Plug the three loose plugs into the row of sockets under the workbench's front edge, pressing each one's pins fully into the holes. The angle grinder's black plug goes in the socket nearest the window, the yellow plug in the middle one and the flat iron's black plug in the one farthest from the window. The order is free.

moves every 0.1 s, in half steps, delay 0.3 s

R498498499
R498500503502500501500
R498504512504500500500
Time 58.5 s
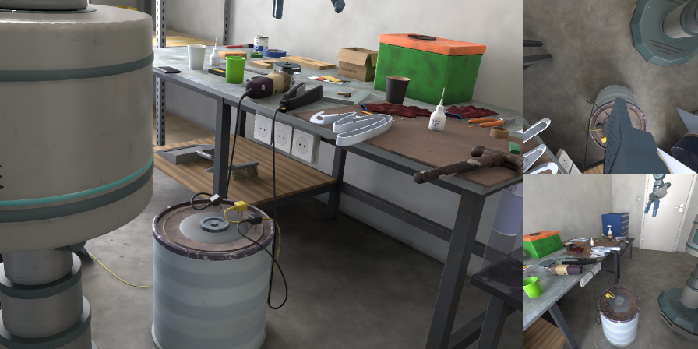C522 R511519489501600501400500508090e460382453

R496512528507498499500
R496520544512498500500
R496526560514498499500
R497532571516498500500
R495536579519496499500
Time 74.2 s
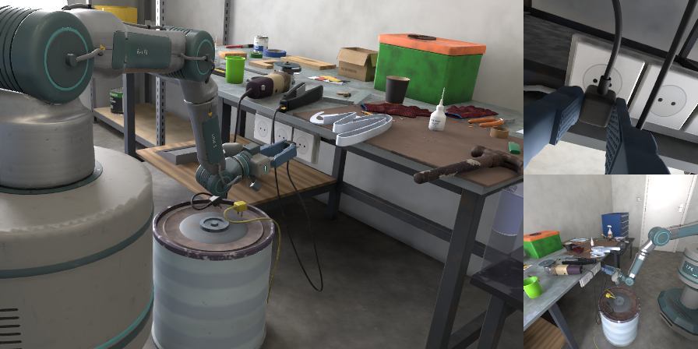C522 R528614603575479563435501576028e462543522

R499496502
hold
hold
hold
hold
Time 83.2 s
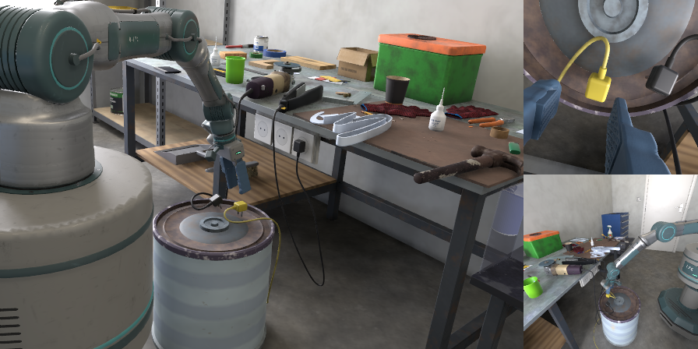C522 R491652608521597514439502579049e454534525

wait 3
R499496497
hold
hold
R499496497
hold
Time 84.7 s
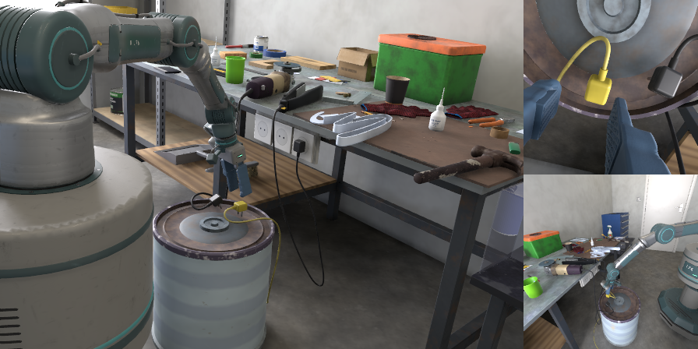C522 R492656609520597514439501579049e455537525

R506526501
R504520500500500500460
R503514499501500498460
R502508497501500498460
R501500498500500500460
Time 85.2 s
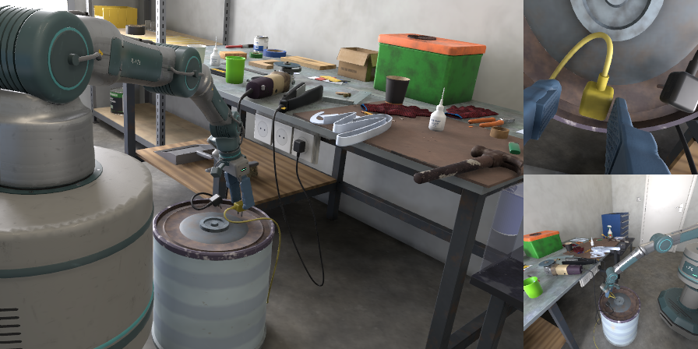C522 R494665610518597515438499578049e456552523

R499498497500500500490
R497498496503500499490
R497498496501500498490
R497498496500500500500
hold
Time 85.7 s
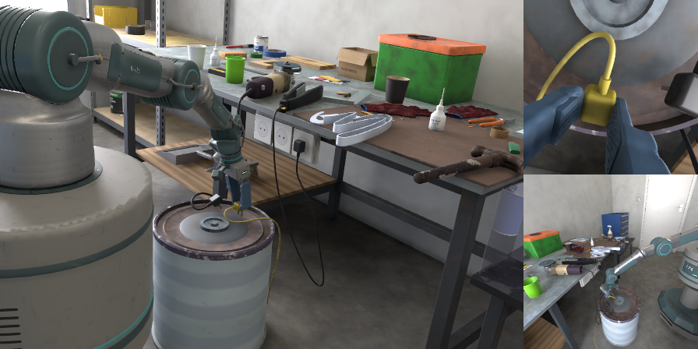C522 R495667610518597515438499579028e456559521

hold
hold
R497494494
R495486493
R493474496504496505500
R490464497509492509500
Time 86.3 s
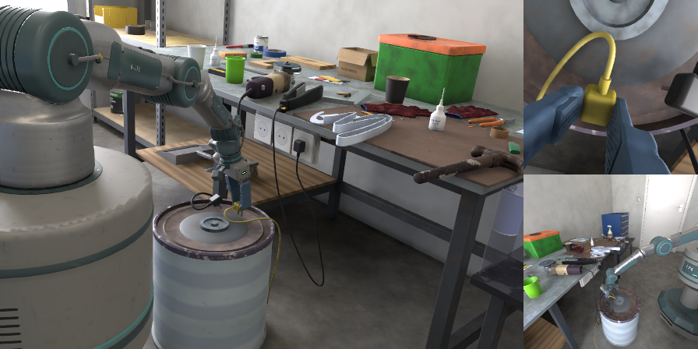C522 R495667610519597516438499579028e456558521

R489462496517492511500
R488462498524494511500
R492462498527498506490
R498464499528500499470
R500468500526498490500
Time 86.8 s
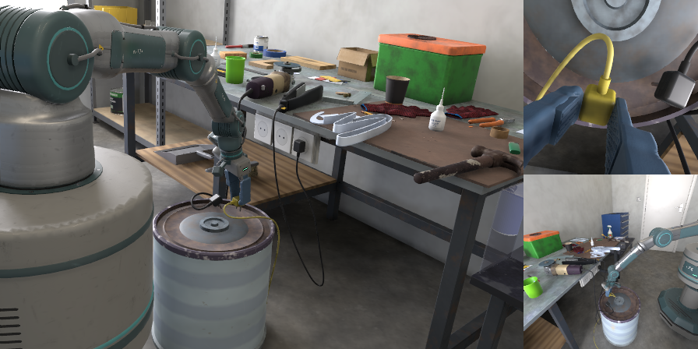C522 R493662609513596523435490575029e459541523

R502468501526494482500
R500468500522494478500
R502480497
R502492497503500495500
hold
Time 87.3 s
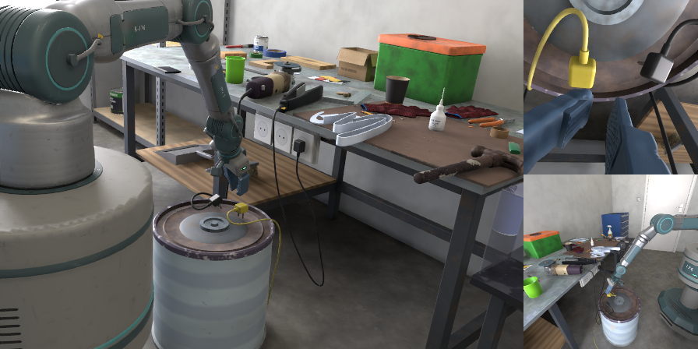C522 R493653610516587547432476569019e460524523

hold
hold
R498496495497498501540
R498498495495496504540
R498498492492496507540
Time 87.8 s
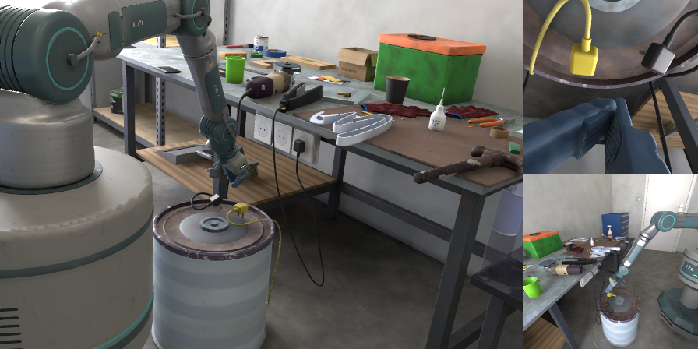C522 R493651610521583551429477567000e459521523

R496500486489496508540
R494498485483496511533
R494500485477496512500
R496500486475494509500
R496500486471494502500
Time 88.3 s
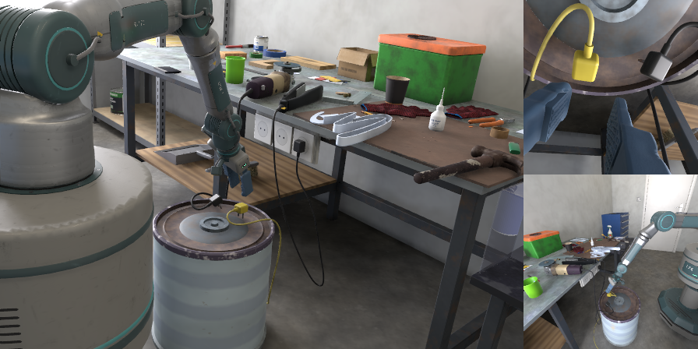C522 R492651608514589544428478566049e461521522

R498498487471496498500
R501498489474500493500
R502498492482502492500
R500496496488502493500
hold
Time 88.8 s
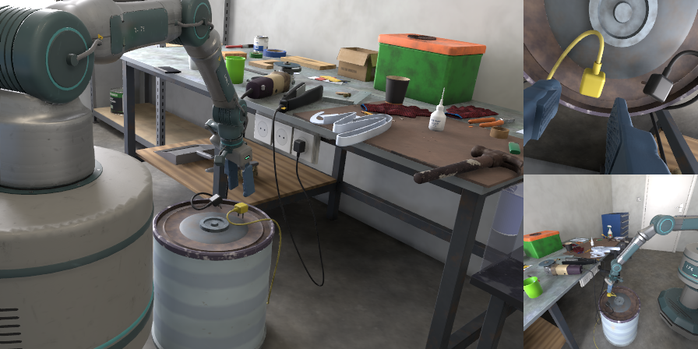C522 R492652605511597521427494568049e459528523

R498496499498500499500
hold
R498496499
hold
hold
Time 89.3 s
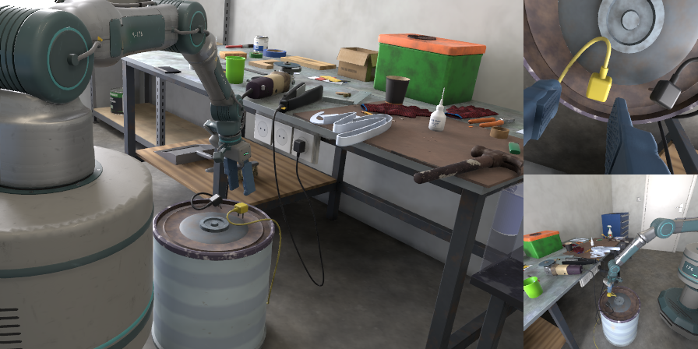C522 R492652604514598515427500568049e458530524

R500508500
R502520501499500502500
R503536502
R506542506499498502500
R505542503
R505534503
R503526502
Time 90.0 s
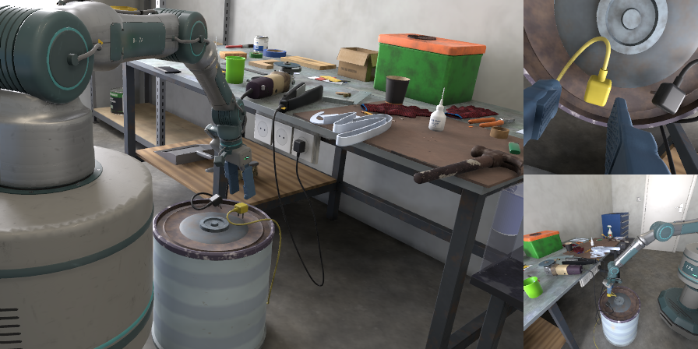C522 R493658605513598514427500568049e458541523

R504522500501500498460
R504514497501500498460
R502508497500500500460
R501500498
R499500497500500500469
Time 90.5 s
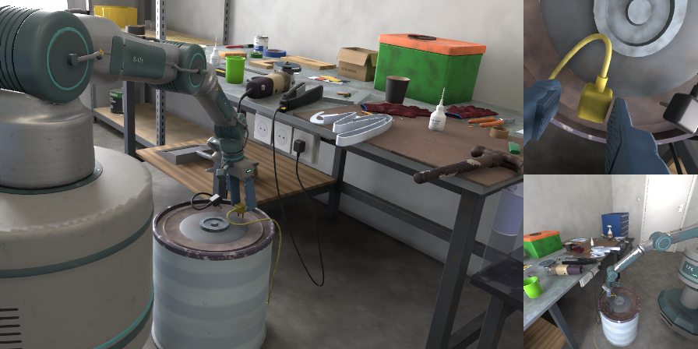C522 R494667606513598514427500568049e458553522

hold
hold
hold
hold
R497494496
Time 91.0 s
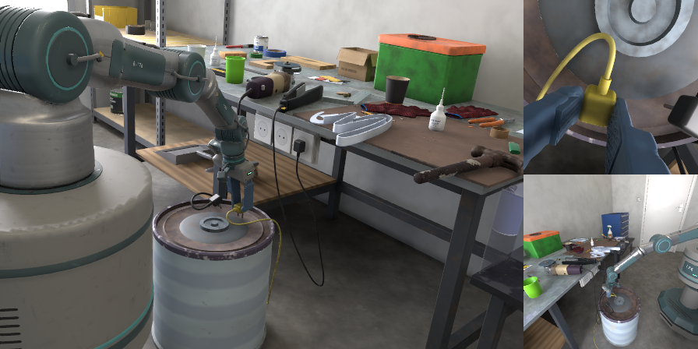C522 R495668606512598514426500568028e458555521

R496486495503500499500
R492474493506498501500
R491462495510496506500
R490458497518496508500
R489458499524498506500
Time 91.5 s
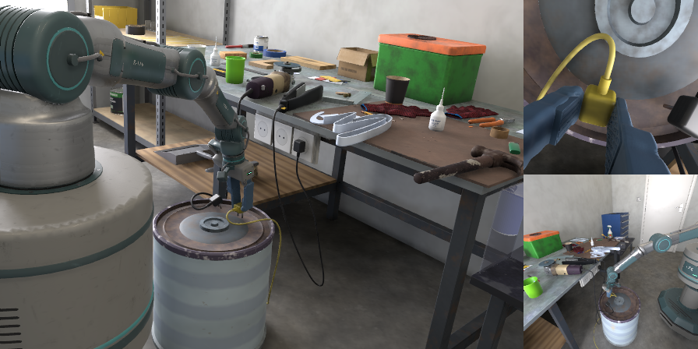C522 R494667606513598514426499568028e459552522

R491458500528500499500
R497462501529500493500
R500464500526500487500
R499466502523498483500
R501464503522498478500
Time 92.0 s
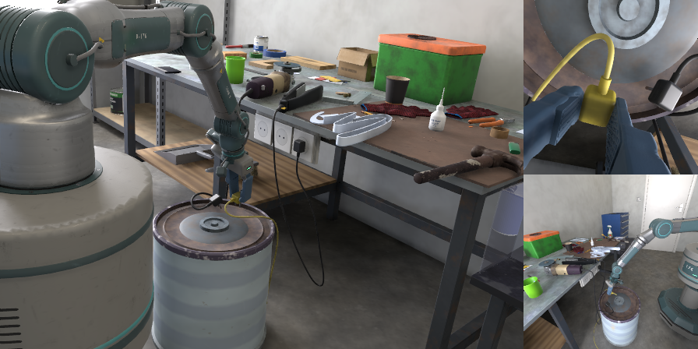C522 R492656606510593535425484564028e462526522

R505462498523500471500
R506458497520504468500
R505460496518510469500
R505460498517516470500
R505458498515518469500
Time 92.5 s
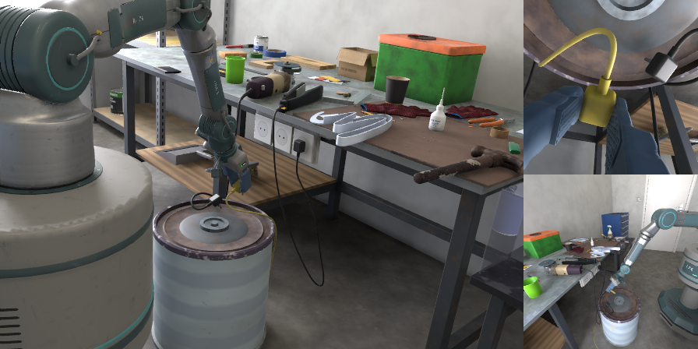C522 R493647607527580554421486560028e457516523

R504456497513518468500
R504456497513516468500
R504454497516512468500
R503452499519510470500
R503452499523506471500
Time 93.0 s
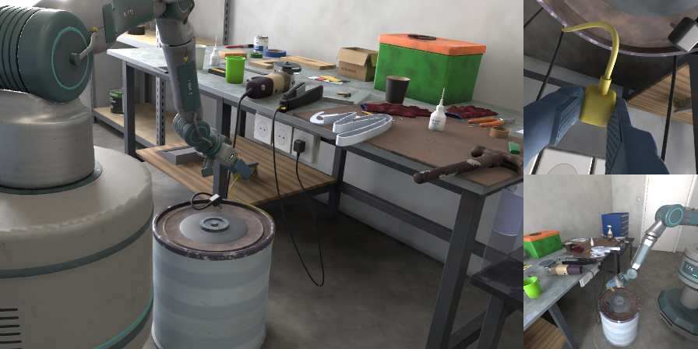C522 R495638606552563558427497569028e449514525

R503454502524504472500
R508458507526502473500
R513460514526500473500
R522466519528500474500
R531472526528502474500
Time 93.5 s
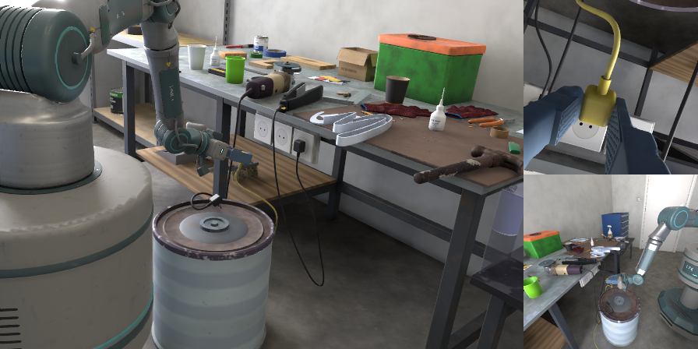C522 R496625606571532562433503575028e442519527

R539478533526502473500
R544482536524502472500
R542484532524500474500
R536486527521500479500
R526488519515500485500
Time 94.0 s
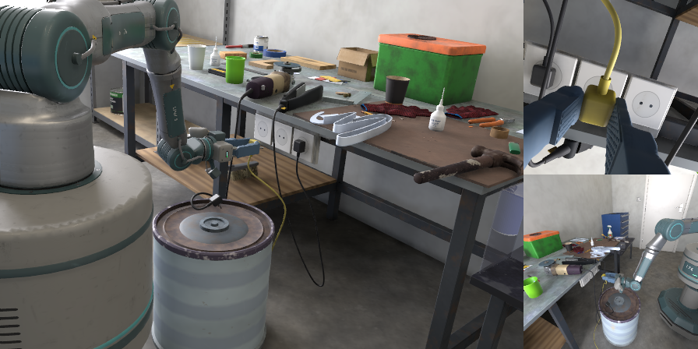C522 R504617613576499565435501576028e446537527

R517490514510500490500
R508492507506500494500
hold
hold
hold
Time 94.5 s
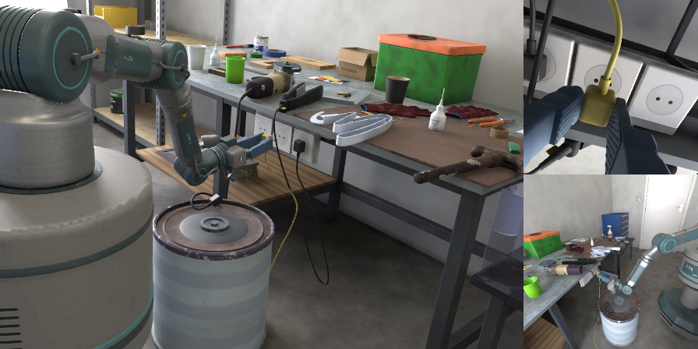C522 R512615619575479562436500577028e449552525

hold
hold
R500496500501500498500
hold
hold
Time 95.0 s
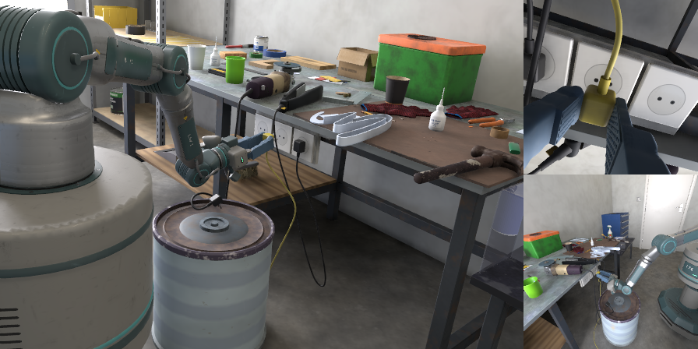C522 R512615619575478562436500577028e449553525

hold
hold
hold
R503496502500498500500
R510496506
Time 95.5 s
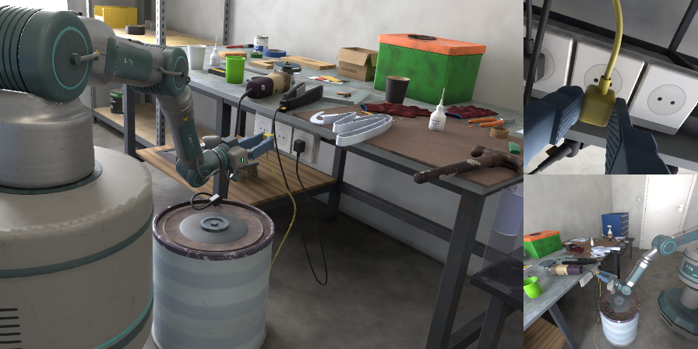C522 R512615619575477562436500577028e449553524

R514496508497498501500
R513496510
R510496508
R508498507
R506496506
R508494507
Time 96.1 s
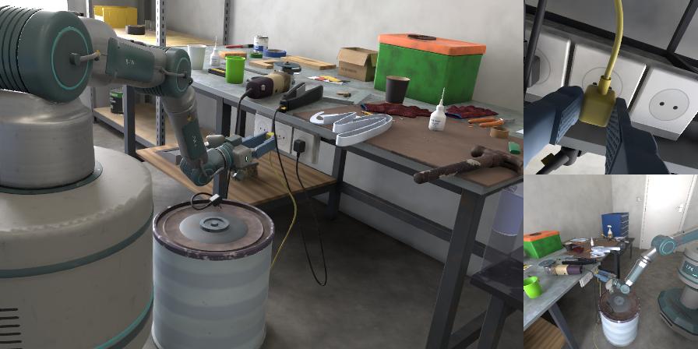C522 R515615622574478563435500576028e451555524

R511496509
R515496511
R518496512
R523496517500498500500
R521496516
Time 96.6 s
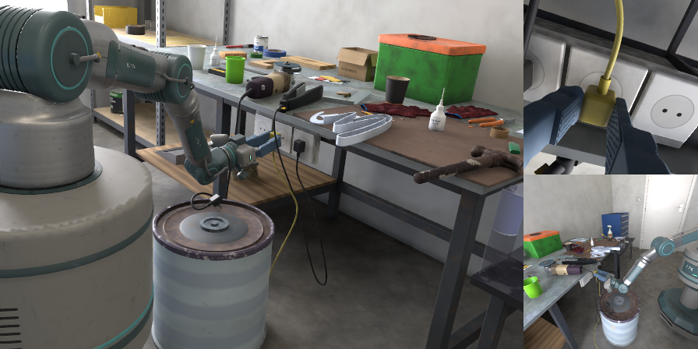C522 R518615624575478563436500576028e452559522

R524496518
hold
hold
R510496508
R503496502
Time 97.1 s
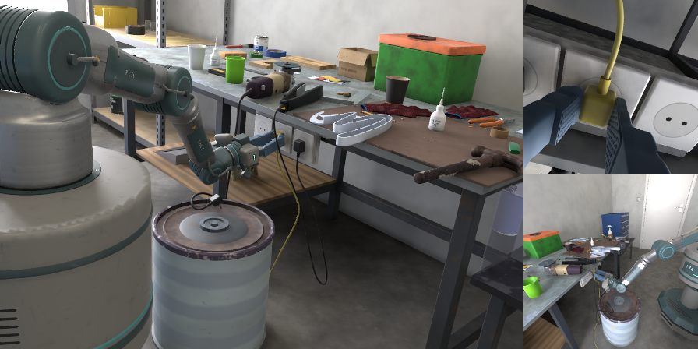C522 R520615626575478563436501577028e452563521

R497496496
R495496493
R495496493
hold
hold
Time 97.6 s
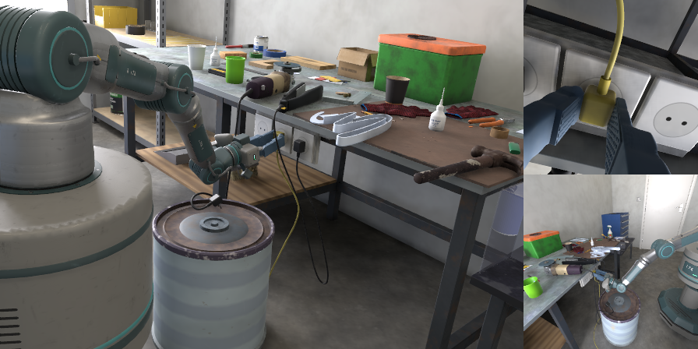C522 R520615626574478563435501576028e452561522

R495496493500502500521
hold
hold
R497498496500500500500
hold
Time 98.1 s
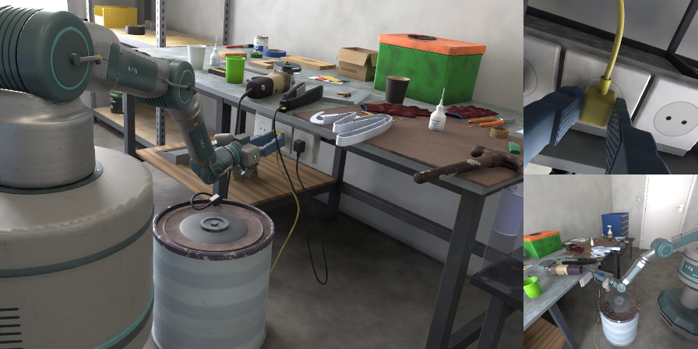C522 R520615626574478564435500576031e453560522

R496498495
R489496491
R478496486
R469498478498500503500
R460500469494502510500
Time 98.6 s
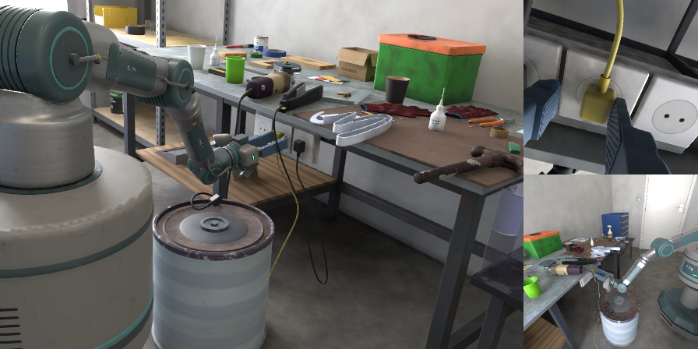C522 R519615625574479563435500576049e452559522

R452502462489502515500
R448506457487502520500
R445512455483504523500
R445514455481506526500
R448518462479506530500
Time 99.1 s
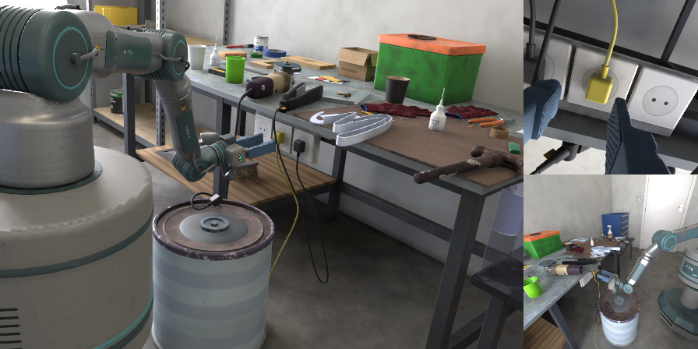C522 R509616617576488564435499576049e448546526

R455520470479506530500
R458528481479504530500
R462534495479504530500
R465536506479506530500
R469538510478506531500
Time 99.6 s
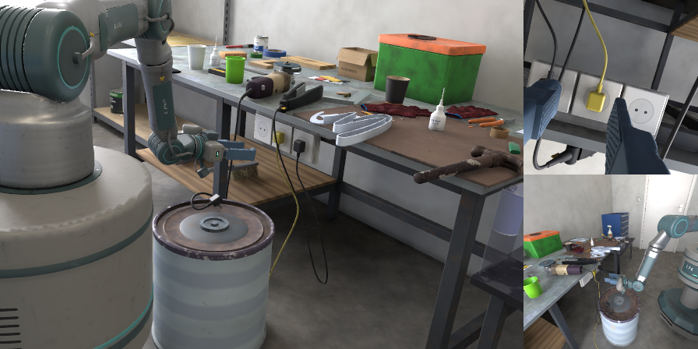C522 R495622608577519561439497579049e440525528

R470538513476504530500
R471538511476504530500
R469538510479504530500
R472534509480504528500
R475530509482502524500
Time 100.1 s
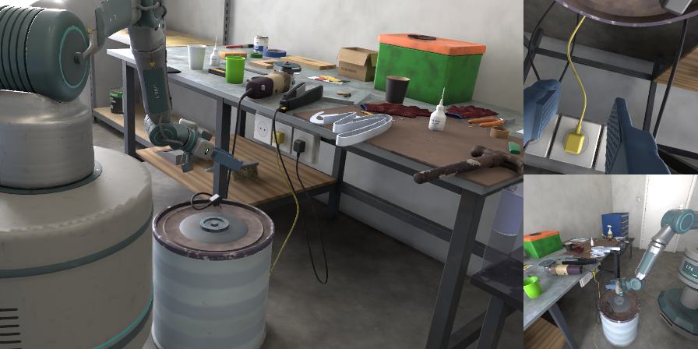C522 R487633610570551550443497582049e436519528

R477526508486502522500
R477524508488502521500
R480522507488502521500
R481522505489500519500
R481522505490500517500
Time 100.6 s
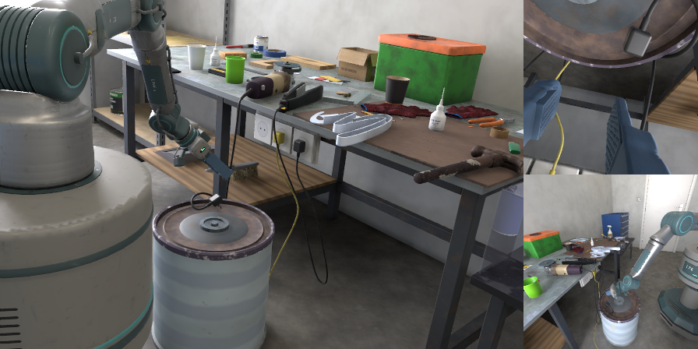C522 R479642613557573538446498584049e435521529

R480522507491502516500
R481522505491502516500
R481520505489502515500
R483518506489502515500
R484516505489500515500
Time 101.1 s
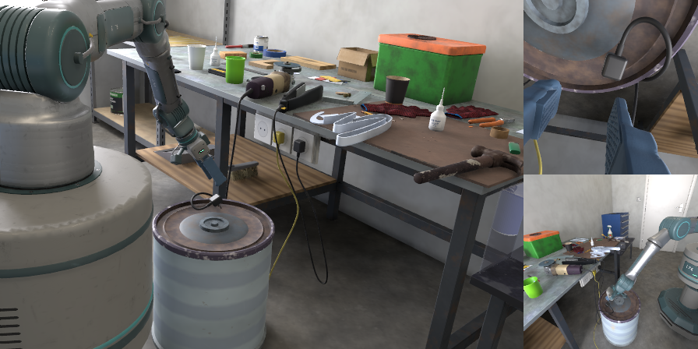C522 R474649616545584530448498585049e436527529

R488512500492500514500
R491506500495500509500
hold
R498496499499500502500
hold
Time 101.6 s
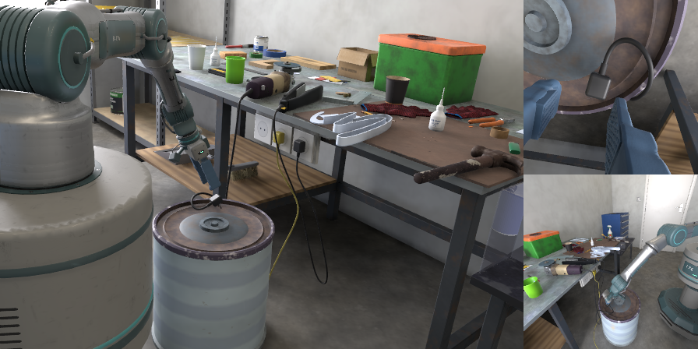C522 R470654617534592521449498586049e438536529

hold
hold
R503506499504500497500
R506516501506500494500
R511530501505500491500
R512538502505500491500
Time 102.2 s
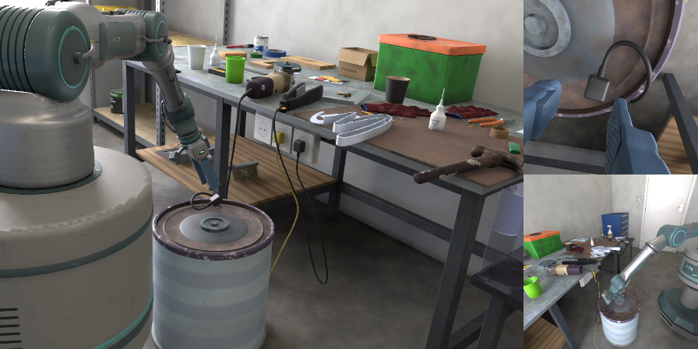C522 R470654617533592521449499586049e438537529

R514538503504500493500
R513534505506500494500
R513528505505500496500
R514524503
R512518502
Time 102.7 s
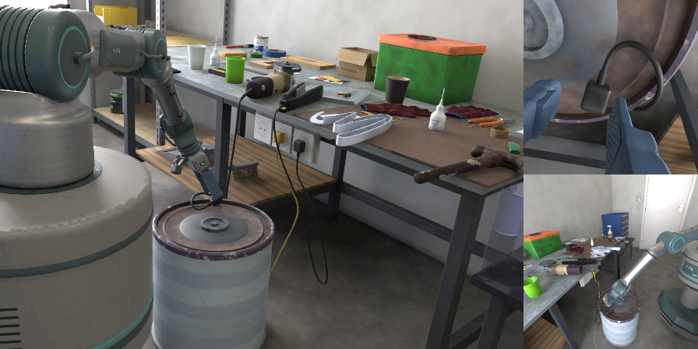C522 R473663618538589524449499586049e438547528

R509516500501500498460
R505510498501500498460
R504506497503500499460
R503500499502500501470
hold
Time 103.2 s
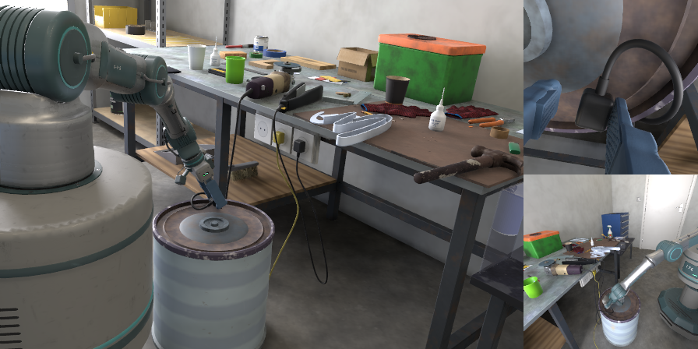C522 R476670620540588525449498586048e438560525

hold
hold
hold
hold
R498494495
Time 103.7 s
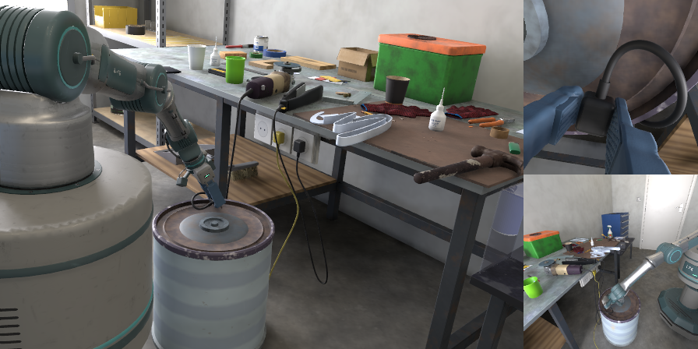C522 R477671620540588526450498586028e439563524

R498486495501500498500
R500472496503498495500
R501458498508498490500
R501450498509498489500
R501446498508498486500
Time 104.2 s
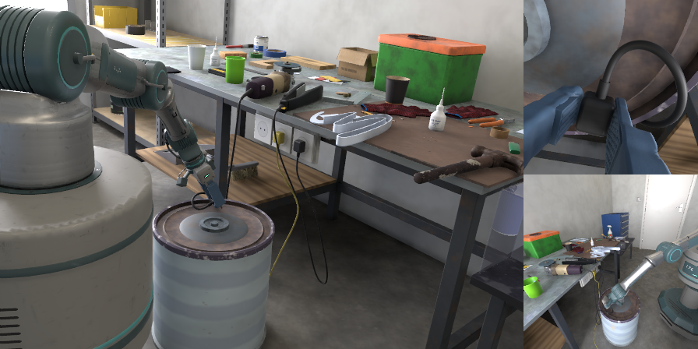C522 R477670620540588526450498586028e439561525

R501444498509498484500
R501446498510498483500
R501446498511498481500
R501446498512498479500
R501444498513498477500
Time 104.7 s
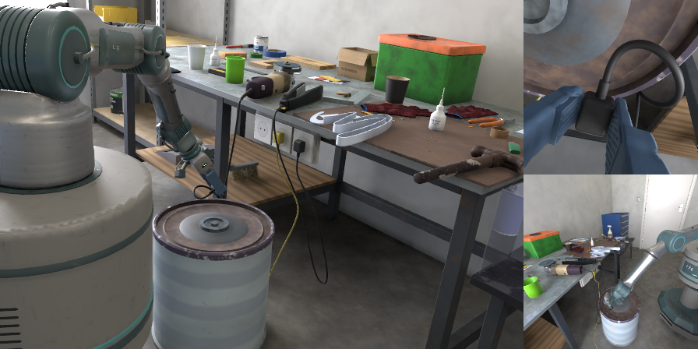C522 R477658620549580533447497585028e437542529

R504440497514496476500
R503432499517496473500
R503428499520496472500
R502426501523494471500
R503426502524494470500
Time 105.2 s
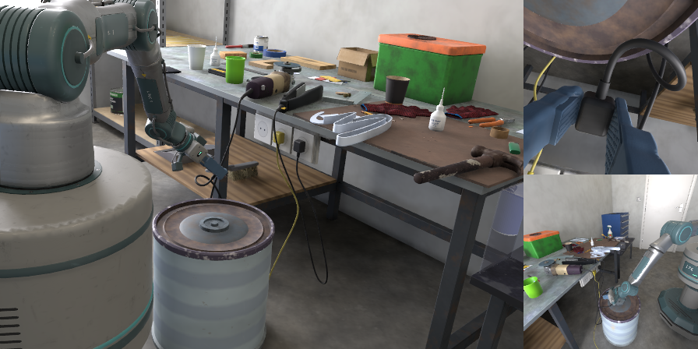C522 R478644620562565543444498583028e432530529

R510432508522494469500
R518440517521494470500
R529454525519496474500
R542466532515496477500
R549476539512496482500
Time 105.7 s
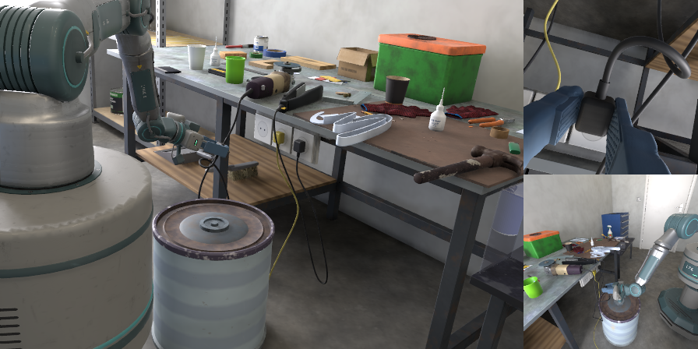C522 R479625621573537557439498579028e429524529

R553482541510498487500
R549488539506498494500
R542490532
R530492524
R517494514
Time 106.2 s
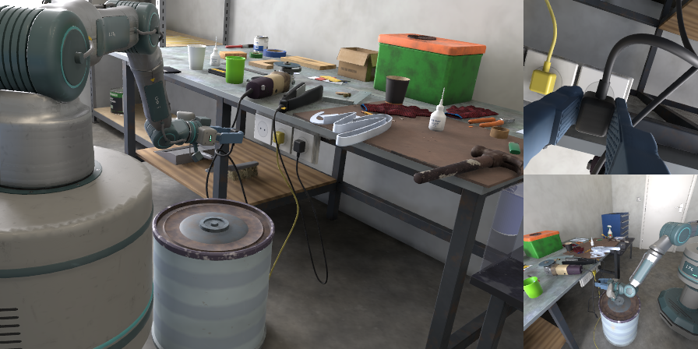C522 R490617631577515562437500578028e434535529

R509494505
hold
hold
hold
hold
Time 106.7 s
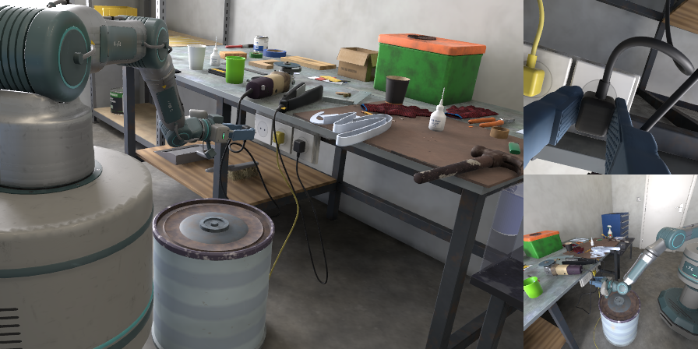C522 R498616637576514563436500577028e438540528

hold
hold
hold
hold
hold
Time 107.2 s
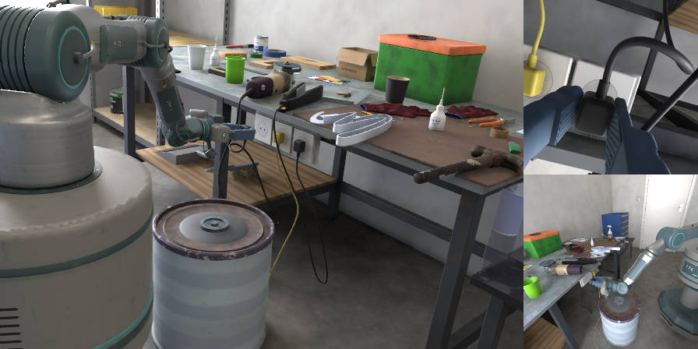C522 R498616637576514563436500577028e438540528

hold
hold
hold
R502496501505500496500
R507496504507500492500
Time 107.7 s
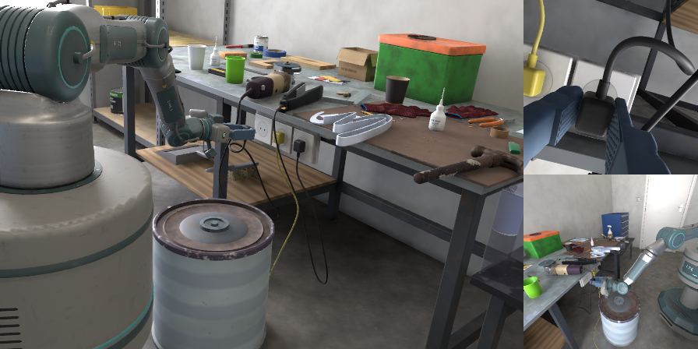C522 R498616637576514563436500577028e438540528

R510496508509500489500
R512494511512498486500
R511496509512498486500
R507496504509498489500
R502494501
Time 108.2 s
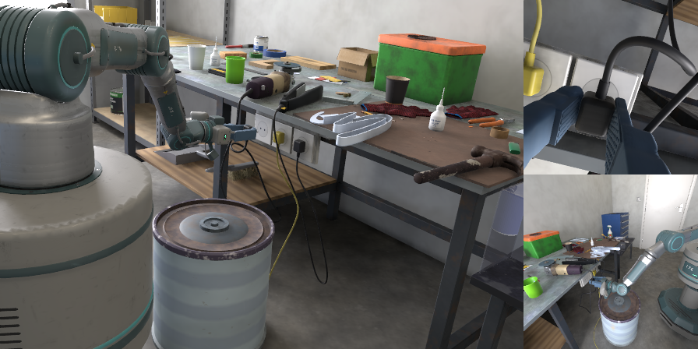C522 R499616638577508563436500577028e439546528

hold
hold
hold
hold
hold
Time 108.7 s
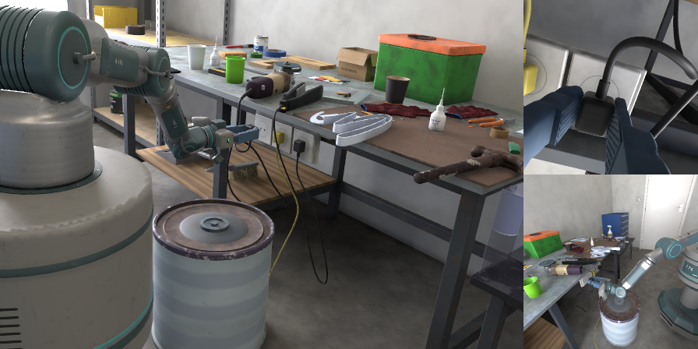C522 R501616640576499564436500576028e440555526

hold
hold
hold
hold
hold
